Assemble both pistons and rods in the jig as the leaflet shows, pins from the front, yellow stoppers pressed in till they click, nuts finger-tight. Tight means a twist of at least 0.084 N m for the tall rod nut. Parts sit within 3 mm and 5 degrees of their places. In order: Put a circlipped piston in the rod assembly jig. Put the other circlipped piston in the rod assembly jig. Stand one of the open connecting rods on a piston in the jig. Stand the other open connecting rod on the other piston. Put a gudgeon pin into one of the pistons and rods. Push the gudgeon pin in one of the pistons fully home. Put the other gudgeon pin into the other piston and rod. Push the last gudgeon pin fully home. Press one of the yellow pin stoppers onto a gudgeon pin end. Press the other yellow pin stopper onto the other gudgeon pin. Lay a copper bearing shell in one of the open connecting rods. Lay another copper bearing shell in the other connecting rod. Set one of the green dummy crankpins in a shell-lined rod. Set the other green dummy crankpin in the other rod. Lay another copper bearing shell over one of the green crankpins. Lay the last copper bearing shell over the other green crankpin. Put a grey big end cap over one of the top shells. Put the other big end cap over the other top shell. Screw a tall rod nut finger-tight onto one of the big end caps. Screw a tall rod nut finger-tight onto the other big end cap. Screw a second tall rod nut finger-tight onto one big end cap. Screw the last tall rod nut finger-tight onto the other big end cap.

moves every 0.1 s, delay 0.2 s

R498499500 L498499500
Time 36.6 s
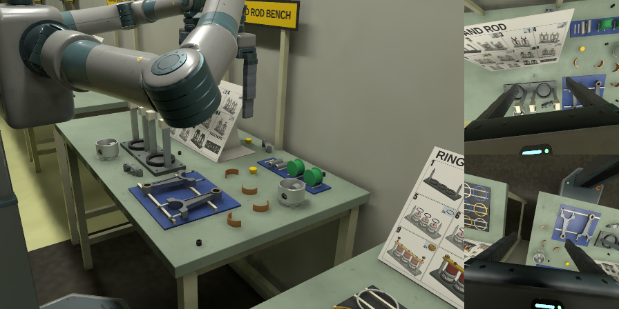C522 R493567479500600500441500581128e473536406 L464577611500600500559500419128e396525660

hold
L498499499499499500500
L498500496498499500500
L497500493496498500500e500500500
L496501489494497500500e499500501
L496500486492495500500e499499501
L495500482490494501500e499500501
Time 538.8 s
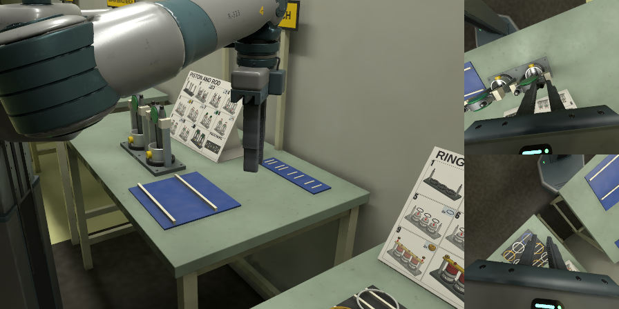C522 R503572410500600500531500595026e449520346 L403594636500600500463500593022e319532642

L499499500500459499500
L499499500500439500500e501496501
L499499500500428500500
L499499499500423500500e502496501
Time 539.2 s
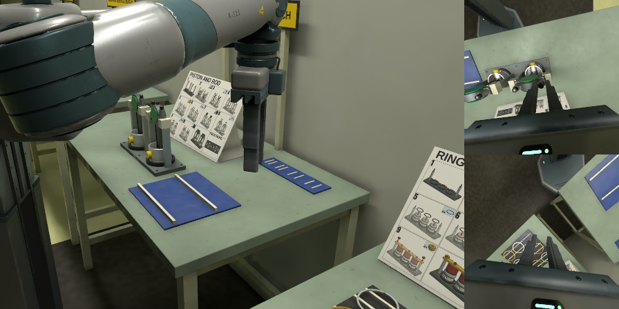C522 R503572410500600500531500595026e449520346 L403594636500600500443500582021e319533641

Re501502501 L499499499500422500500
L498499499500421500500
L499499500500421500500
L499499500500421500500
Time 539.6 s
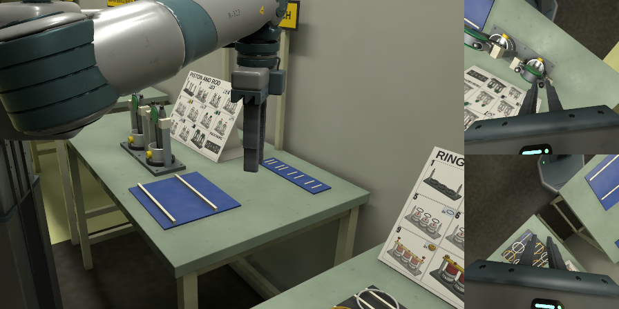C522 R503573410500600500531500595026e449519346 L404594636500600500401500517021e319531641

L499499500500421500500e500490500
L499499499500421500500
L499499499500421500500e499495500
L498499499500421500500
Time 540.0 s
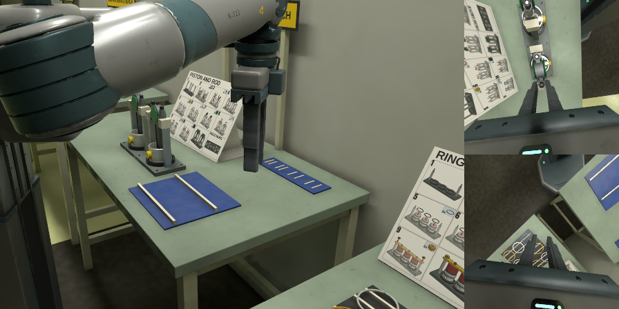C522 R503572410500600500531500595026e449520346 L404594636500600500428500431021e319528641

L499499499500421500500e499495500
L499499500500421500500
L499499500500421500500e499494500
L499499500500422500500
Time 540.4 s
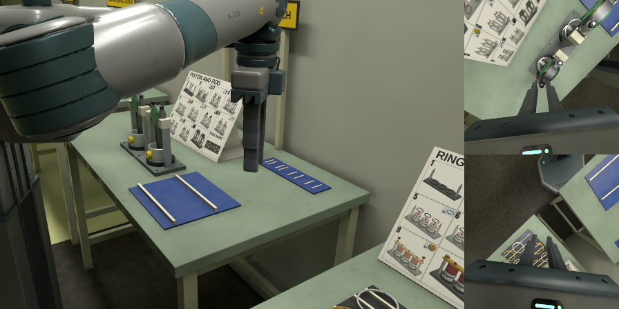C522 R503572410500600500531500595026e450520346 L403594636500600500503500400021e319526641

L499499500500422500500e498495500
L499499499500421500500
L499499499500421499500e499495499
L499499499500421500500
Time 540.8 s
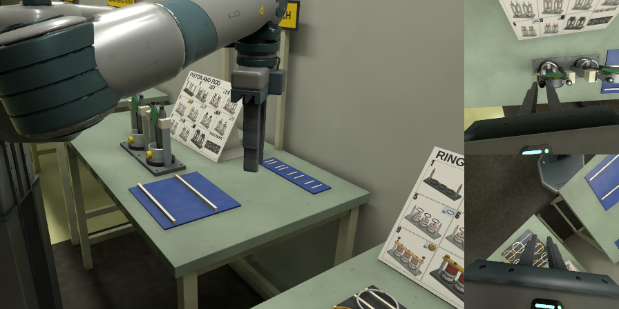C522 R503572410500600500531500595026e450520346 L403594636500600500568500427021e319524641

L499499500500421500500e500495500
L499499500500421500500
L499499500500421499500e498494498
L499499499500421499500e499493498
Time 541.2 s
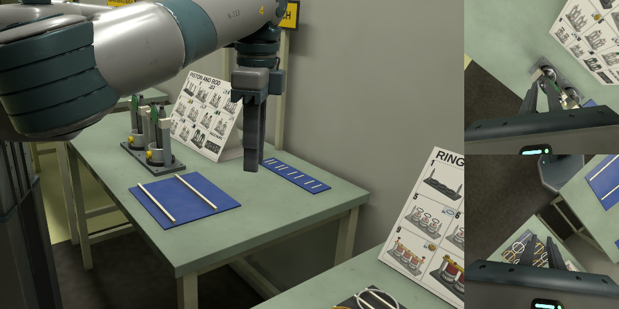C522 R503572410500600500531500595026e449520346 L403593636500600500599500512021e319521641

L498499499500436499500
L498499499500458500500
hold
hold
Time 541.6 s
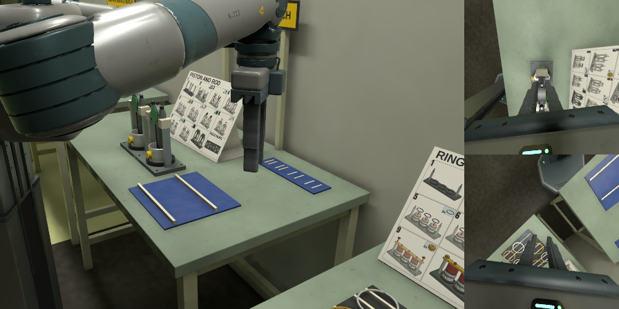C522 R503572410500600500531500595026e449520346 L403593636500600500571500571021e319519640

hold
hold
L499500500500500500479
hold
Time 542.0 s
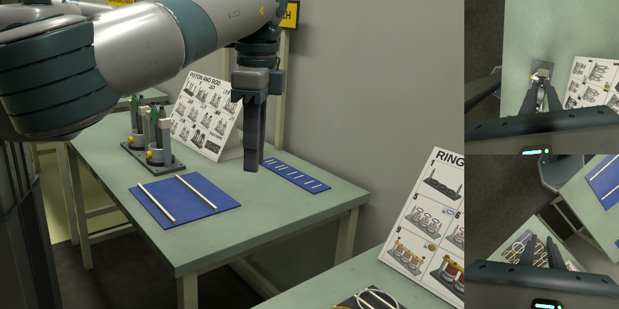C522 R503572410500600500531500595026e449520346 L403593636500600500562500578021e319519640

hold
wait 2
L499500500500514500500e500504501
L499500500500536500500
L499500500500556500500e501508502
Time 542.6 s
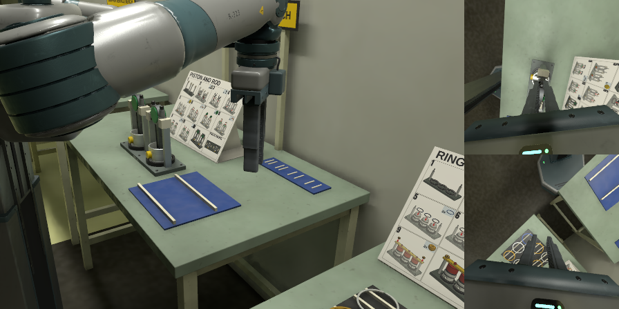C522 R503572410500600500531500595026e449520346 L403593636500600500562500578012e319519640

L499500500500569500500
L499500500500574499500e498510500
L499500499500575499500
L499500499500576500500e498509501
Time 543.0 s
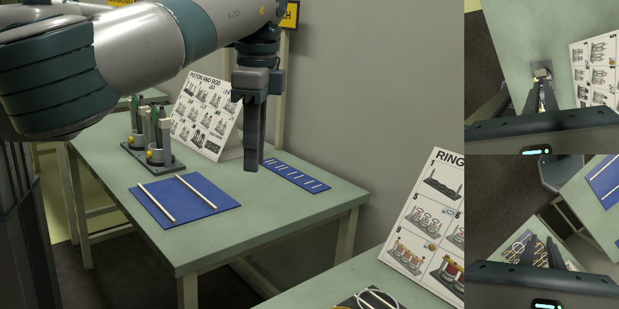C522 R503572410500600500531500595026e449520346 L403593636500600500590500543012e319520640

L499500499500576500500e501509502
L498500499500577500500
L498500499500576500500e499508501
L498500499500576500500e499508501
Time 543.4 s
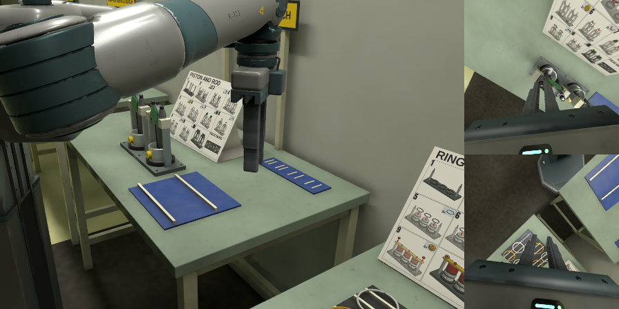C522 R503572410500600500531500595026e449520346 L403593636500600500594500465012e318523640

L498500499500576500500e502510502
L498500499500577500500
L498500499500577500500e500507501
L498500499500577500500e500507501
